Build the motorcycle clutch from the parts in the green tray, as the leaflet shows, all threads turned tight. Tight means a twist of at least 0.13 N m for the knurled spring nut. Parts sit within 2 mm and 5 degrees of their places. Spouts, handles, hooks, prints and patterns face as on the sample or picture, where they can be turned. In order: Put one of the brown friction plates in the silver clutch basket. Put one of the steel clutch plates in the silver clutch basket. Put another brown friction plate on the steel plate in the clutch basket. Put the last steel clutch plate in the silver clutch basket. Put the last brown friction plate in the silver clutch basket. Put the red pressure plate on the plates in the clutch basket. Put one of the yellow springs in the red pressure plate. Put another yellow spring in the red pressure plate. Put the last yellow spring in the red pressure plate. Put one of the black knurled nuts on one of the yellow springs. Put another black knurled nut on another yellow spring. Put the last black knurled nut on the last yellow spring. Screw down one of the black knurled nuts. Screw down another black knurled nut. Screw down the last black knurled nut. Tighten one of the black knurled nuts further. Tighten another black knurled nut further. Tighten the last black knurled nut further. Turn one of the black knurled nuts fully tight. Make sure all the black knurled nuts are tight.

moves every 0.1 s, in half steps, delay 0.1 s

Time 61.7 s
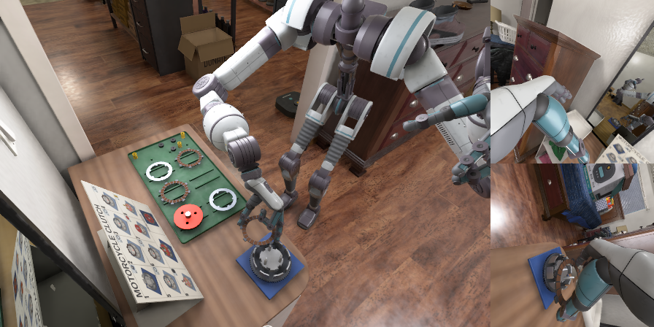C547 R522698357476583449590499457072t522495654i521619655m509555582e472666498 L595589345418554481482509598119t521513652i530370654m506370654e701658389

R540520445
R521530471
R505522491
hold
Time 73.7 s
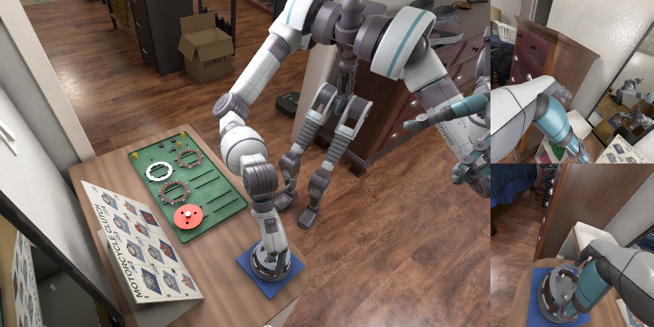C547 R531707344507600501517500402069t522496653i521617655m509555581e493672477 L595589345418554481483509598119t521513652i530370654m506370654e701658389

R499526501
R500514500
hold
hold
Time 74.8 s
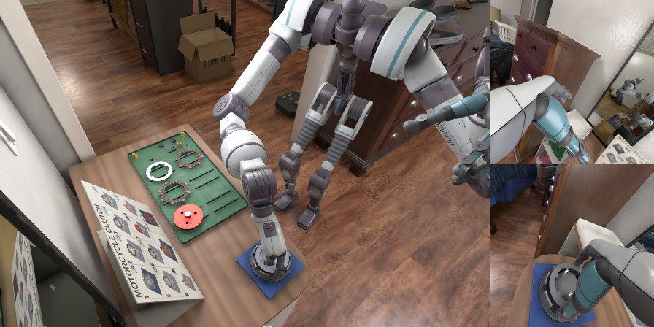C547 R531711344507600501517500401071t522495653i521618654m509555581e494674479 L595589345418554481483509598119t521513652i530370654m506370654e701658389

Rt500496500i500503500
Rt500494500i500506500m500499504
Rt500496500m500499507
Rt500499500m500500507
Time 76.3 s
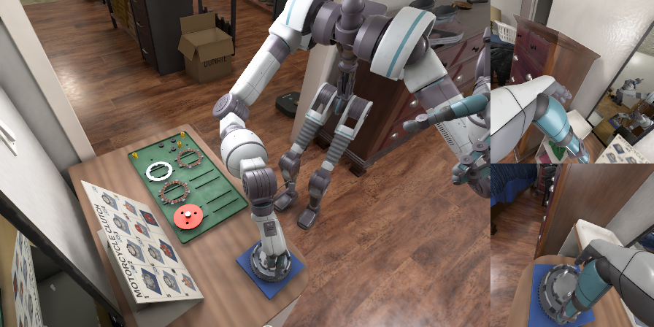C547 R531709344507600501517500401078t522491653i521625654m509555593e494673478 L595589345418554481483509598119t521513652i530370654m506370654e701658389

R481434532499496504500
R463446558498494509500
R448474577496492513500
R440496589496492513500e440502586
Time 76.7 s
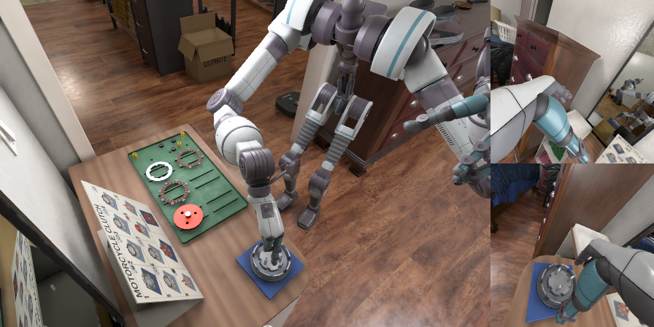C547 R525697353502600499520499402078t522491653i521625654m509555593e487671483 L595589345418554481483509598119t521513652i530370654m506370654e701658389

R440506592495492512500e442502593
R440510592496492513500
R440512592498492511500
R439508590498492511500
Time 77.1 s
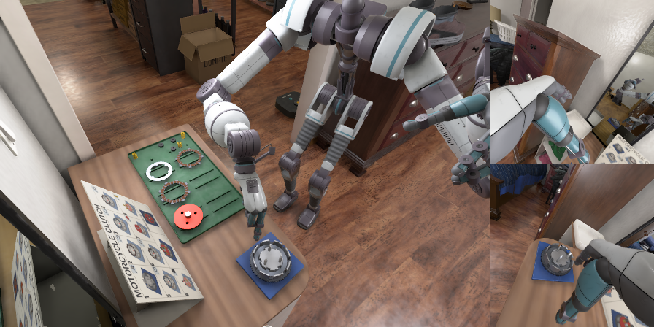C547 R512698372492600494526497404078t522491653i521625654m509555593e475671502 L595589345418554481483509598119t521513652i530370654m506370654e700658390

R439510590496492513500
R439510590496492513500
R440512592496492513500
R439510590496492513500
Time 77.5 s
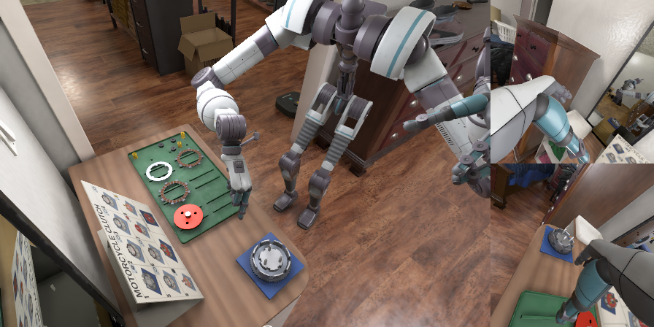C547 R499700391483598490532496405078t522491653i521625654m509555593e466671524 L595589345418554481483509598119t521513652i530370654m506370654e701658389

R439510590496492513500e469470607
R439508590496492513500
R439508590496492513500
R440510592496492513500
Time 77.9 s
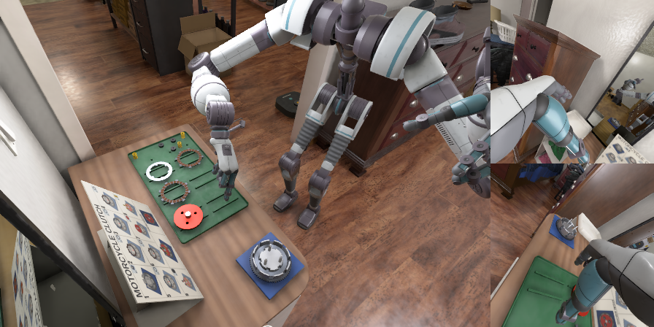C547 R485701410474595485538496408078t522491653i521625654m509555593e460665548 L595589345418554481483509598119t521513652i530370654m506370654e701658389

R441510590496492513500
R440510589496492513500
R437510589496492513500
R439510590496492513500
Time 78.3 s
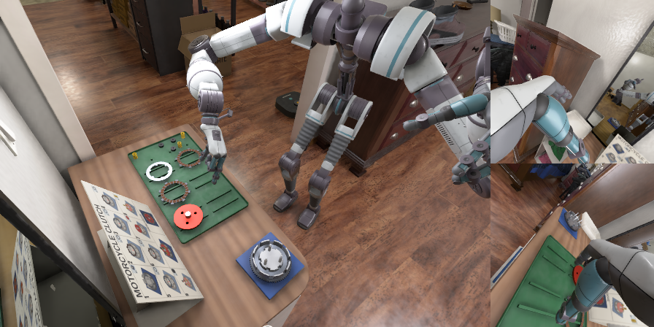C547 R472703430465592480544497410078t522491653i521625654m509555593e458656571 L595589345418554481483509598119t521513652i530370654m506370654e701658389

R440510592496492513500
R439512590495492512500
R438516587495492512500
R445532580496492513500
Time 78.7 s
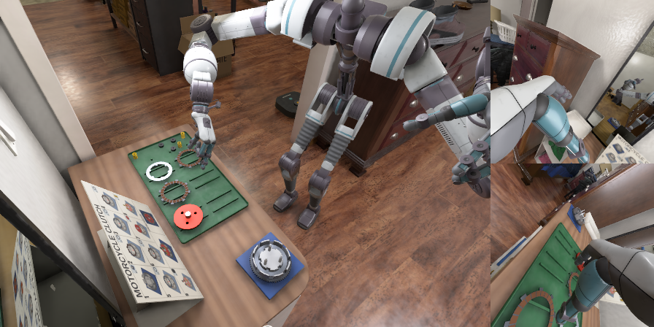C547 R458705449458587474550498413078t522491653i521624654m509555593e458641593 L595589345418554481483509598119t521513652i530370654m506370654e701658389

R452548570496494513500
R468552547498496509500
R484544523
R495526509
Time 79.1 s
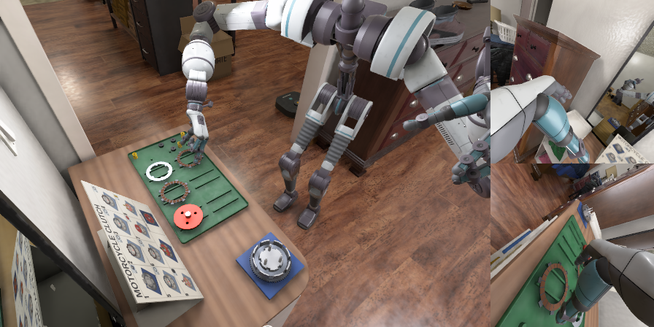C547 R450714461453583470554500416078t522491653i521624654m509555593e461630605 L595589345418554481483509598119t521513652i530370654m506370654e701658389

R500510503500500500500
R500500500
hold
R500502500
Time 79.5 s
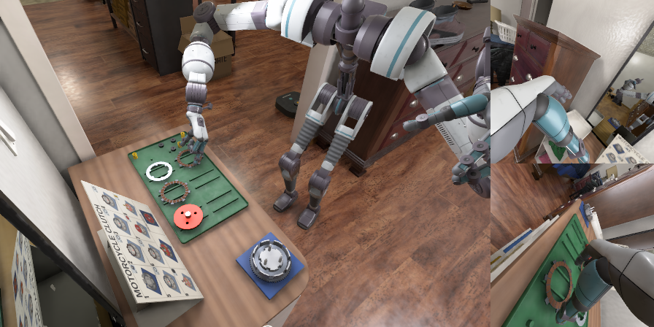C547 R449717462453583470554500416078t522491653i521624654m509555593e461631605 L595589345418554481483509598119t521513652i530370654m506370654e701658389

R500510500
R500520500
R500528500
R500530500e498510493
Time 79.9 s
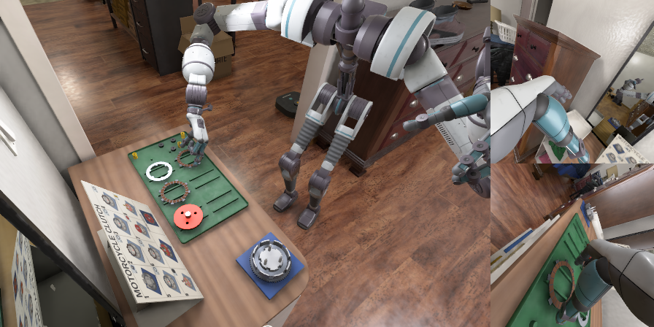C547 R449719462453583470554500416078t522491653i521624654m509555593e461632605 L595589345418554481483509598119t521513652i530370654m506370654e701658389

R500524500
R500514500
R500508500
hold
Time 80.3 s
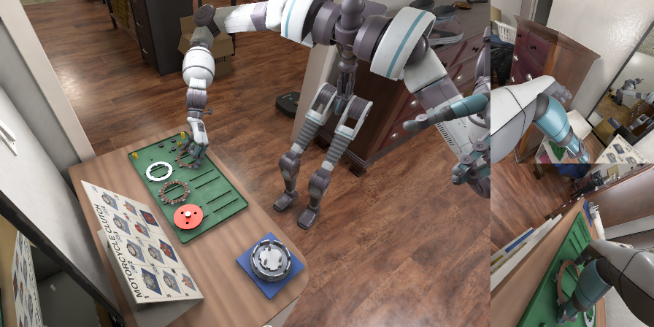C547 R449724462453583470554500416078t521491653i521624654m509555593e461634604 L595589345418554481483509598119t521513652i530370654m506370654e701658389

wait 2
Rt500505500i500496500
Rt500506500i500495500
Rt500506500i500495500
Rt501502501i500499501
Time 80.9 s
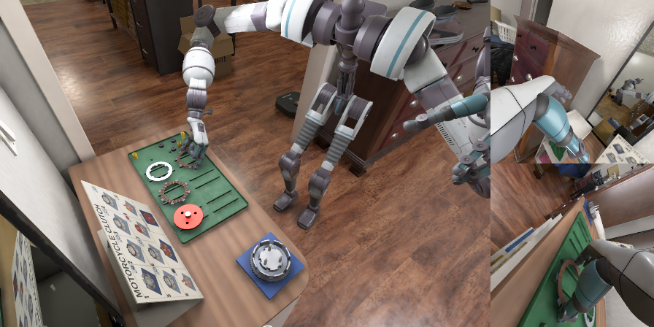C547 R449724462453583470554500416074t521494653i521621655m509555593e461634604 L595589345418554481483509598119t521513652i530370654m506370654e701658389

Rt501505502i500496502m500500498
Rt501506502i500495502m500499496
hold
Rm500500496
